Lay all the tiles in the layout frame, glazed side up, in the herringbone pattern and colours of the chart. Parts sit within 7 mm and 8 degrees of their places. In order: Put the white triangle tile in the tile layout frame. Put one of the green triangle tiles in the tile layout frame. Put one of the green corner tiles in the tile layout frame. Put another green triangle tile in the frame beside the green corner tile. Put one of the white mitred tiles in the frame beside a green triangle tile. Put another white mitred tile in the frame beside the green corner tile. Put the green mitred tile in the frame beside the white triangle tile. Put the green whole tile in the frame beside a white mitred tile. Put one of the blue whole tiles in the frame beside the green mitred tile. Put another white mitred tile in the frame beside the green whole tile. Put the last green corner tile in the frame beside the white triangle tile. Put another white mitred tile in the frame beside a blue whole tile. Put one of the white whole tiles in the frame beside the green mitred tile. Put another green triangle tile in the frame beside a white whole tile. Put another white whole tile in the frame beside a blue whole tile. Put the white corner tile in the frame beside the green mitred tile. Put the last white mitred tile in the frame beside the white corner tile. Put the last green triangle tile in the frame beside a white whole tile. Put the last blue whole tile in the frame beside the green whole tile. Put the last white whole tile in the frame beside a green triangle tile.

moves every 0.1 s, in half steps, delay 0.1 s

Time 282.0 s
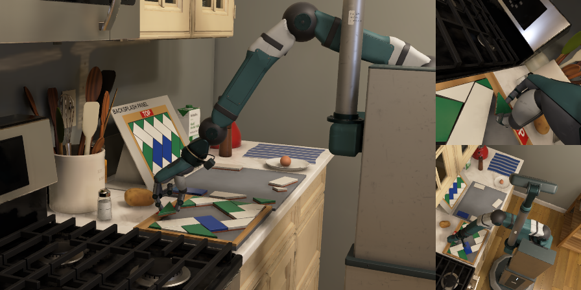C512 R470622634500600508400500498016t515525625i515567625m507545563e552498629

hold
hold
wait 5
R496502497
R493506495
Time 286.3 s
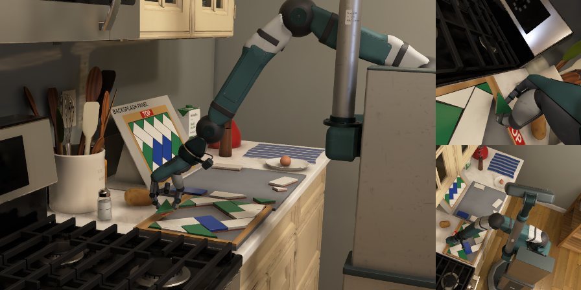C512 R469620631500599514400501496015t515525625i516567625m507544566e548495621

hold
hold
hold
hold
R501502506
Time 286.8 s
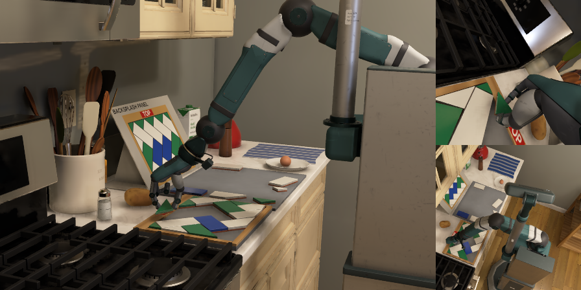C512 R469620631500599514400501496015t515525625i516567625m507544566e548495621

R500508510500502502500
R501514508
R501518504
R502522502
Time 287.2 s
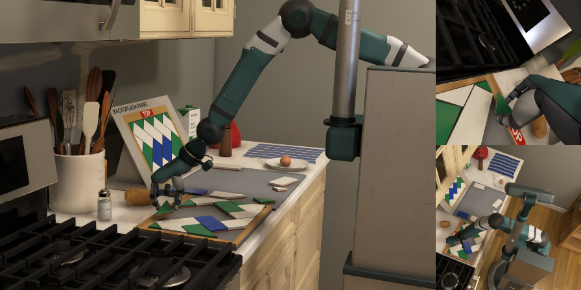C512 R468621632499599514400500497015t515525625i516567625m507544566e548497622

R502522500
R500516500500500500500
R500510500
R500506502
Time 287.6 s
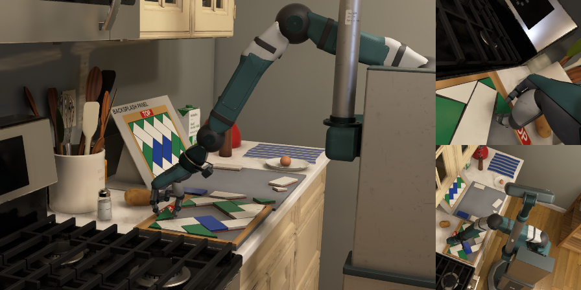C512 R469626632500599514400500497016t515525625i516567625m507544566e547500622

R500504502
hold
hold
Rt501504499i500497499m500500501
Rt500501500i500499500
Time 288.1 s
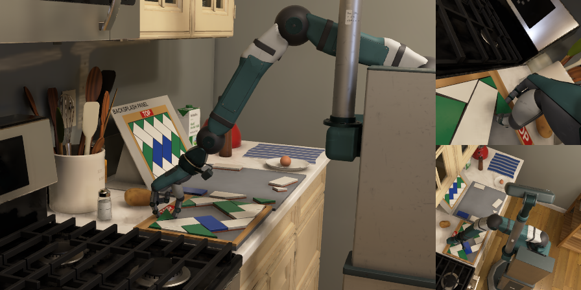C512 R469626633499599514400500497016t515525625i516567625m507544566e546501622

Rt500499500i500501500m500500499
Rt500497500i500503500m500500499
Rt500496500i500505500
Ri500504500m500500501
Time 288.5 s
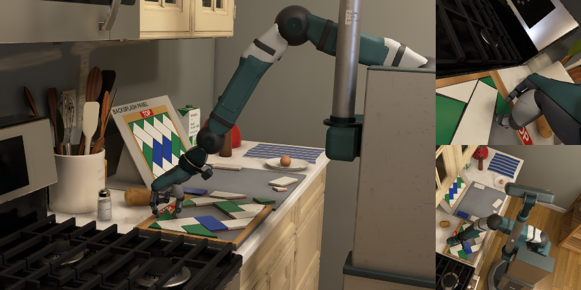C512 R468626633499599514400500497018t515523625i516568625m507544566e546501622

R502500500m500499504
Rm500499505
hold
hold
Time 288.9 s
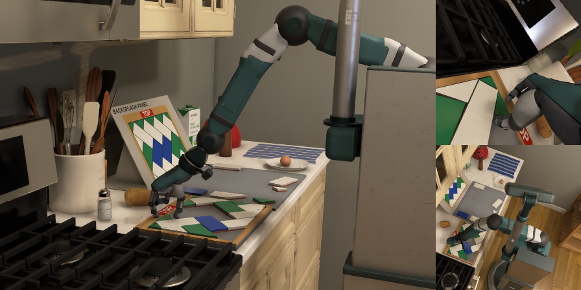C512 R469626633499599514400500497023t515520625i516572625m507543569e546501622

R500492500t500489499i500513500m500500502
R502482500t500489500i500516500m500500503
R505476507i500511500
R515478519500502500500i500502500
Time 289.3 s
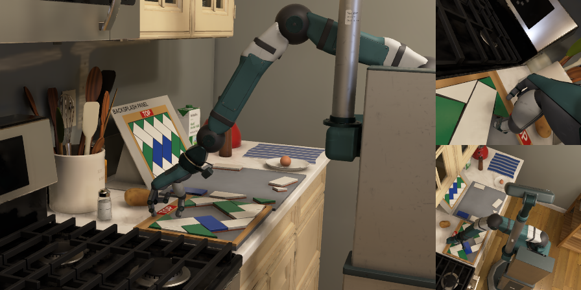C512 R469625633499599514400500497035t515513624i516582625m507543572e547499622

R538484546502506500500
R560486574504510501500
R577492591504514501500m500500501
R584498600506516499500
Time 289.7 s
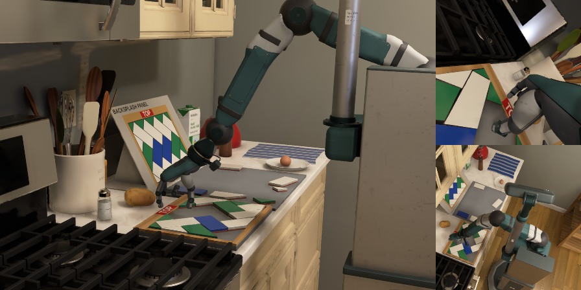C512 R476621641500599516400499501040t515509625i516585625m507543573e550494627

R584500602506516499500
R583500604506516499500
R583500606506518499500
R585500606506518499500
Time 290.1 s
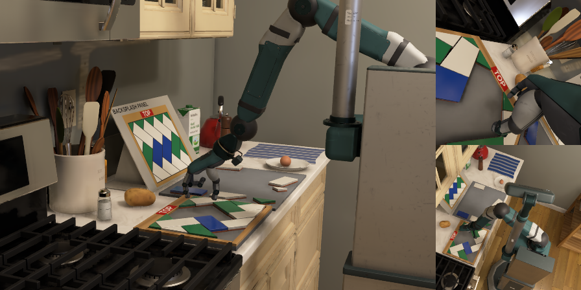C512 R493621662501598519401499513040t515509625i516585625m507543574e556489638

R585500606506520499500
R585500606507520497500
R585500606507520497500
R585500606507520497500
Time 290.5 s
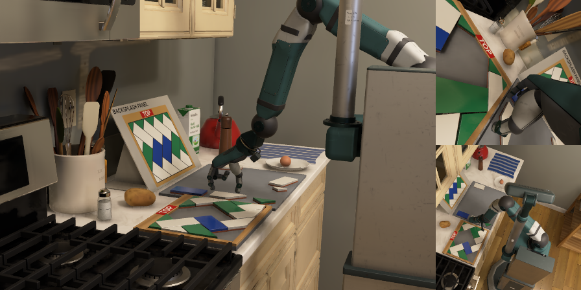C512 R511621683505597523404499527040t515509625i516585625m507543574e564487650

R587500606507520497500
R587502606507520497500
R587502604507520497500
R585504604507520497500
